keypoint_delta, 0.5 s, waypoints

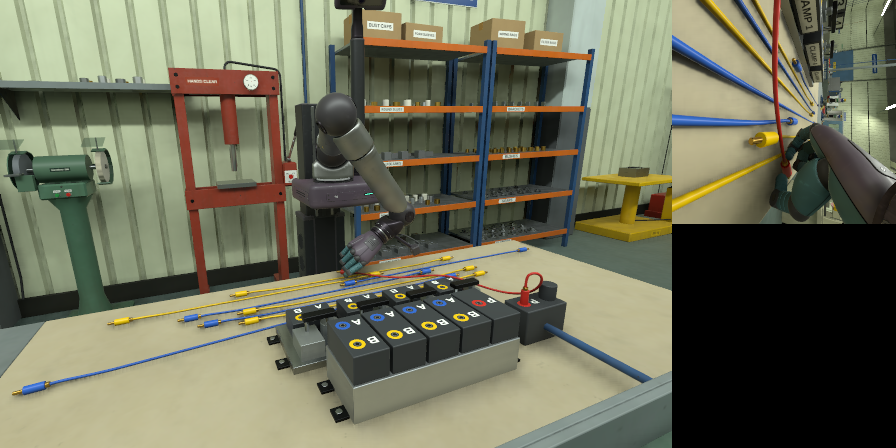R 20 389 941, -63 73 26, -39 -1 -92, 10, tips 18 29 106, 18 65 107, 7 43 74, -10 41 66, -21 39 60. Base. Camera 1212, -1 25 97, 100 3 0

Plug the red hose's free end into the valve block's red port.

R500502500498500495503501506t500504500i500496501m500500500r500500500l500500500 B500500500
